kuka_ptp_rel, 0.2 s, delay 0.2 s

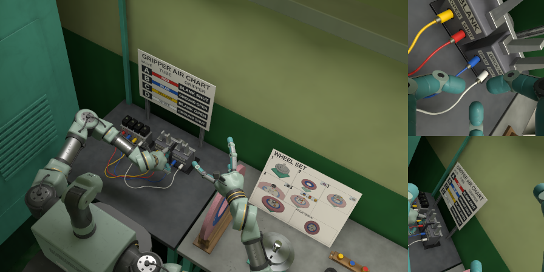R joints 85 78 -39 126 -85 47 -100, 433 -228 591, 66 75 -7, 75 -64 13, 142, tips 0 -82 147, 71 41 147, -71 41 147. L joints 92 25 -113 111 64 -87 -51, 590 90 140, 67 1 -74, 74 1 67, 29, tips 0 22 132, 19 -11 133, -20 -11 133. Torso joints 394. Base. Camera -306 -510 1637, 58 27 -77, 52 -85 9

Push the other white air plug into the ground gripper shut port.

L: PTP_REL {A1 0.45, A2 0.62, A3 0.19, A4 0.31, A5 0.91, A6 0.33, A7 -0.91}
L: GRIP(28.2)
